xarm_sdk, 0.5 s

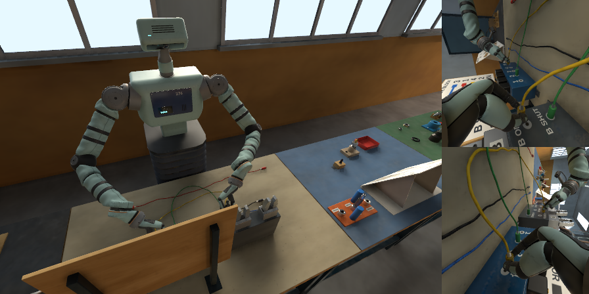R 549 -185 68, 68 3 -74, 0 100 4, 2, tips 13 29 104, 13 50 105, 6 38 53. L 548 105 118, 70 -2 -71, 0 100 -3, 2, tips 14 -29 104, 14 -50 106, 6 -37 53. Base. Camera 957 -119 863, -71 30 -64, 37 93 3
right.set_servo_cartesian([549.1, -184.8, 67.6, 176.9, 42.6, 177.8])
right.set_gripper_position(25)
right.move_thumb(13.1, 28.9, 104.0)
right.move_index(13.1, 49.6, 105.0)
right.move_middle(5.7, 38.2, 52.8)
left.set_servo_cartesian([547.5, 105.0, 118.2, -177.6, 44.7, -178.4])
left.set_gripper_position(19)
left.move_thumb(13.8, -29.1, 104.0)
left.move_index(13.9, -49.8, 105.5)
left.move_middle(5.7, -37.3, 53.1)
base.move(0.0, 0.0, 0.0)

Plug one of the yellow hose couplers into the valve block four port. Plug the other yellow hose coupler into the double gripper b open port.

right.set_servo_cartesian([550.9, -184.6, 54.9, 177.2, 42.6, 178.3])
right.set_gripper_position(0)
right.move_thumb(13.1, 34.8, 102.0)
right.move_index(14.1, 42.1, 102.5)
right.move_middle(5.7, 37.7, 53.2)
left.set_servo_cartesian([549.6, 105.5, 105.0, -177.4, 44.7, -178.3])
left.set_gripper_position(0)
left.move_thumb(15.8, -44.2, 98.2)
left.move_index(15.5, -34.6, 99.5)
left.move_middle(5.7, -37.3, 53.8)
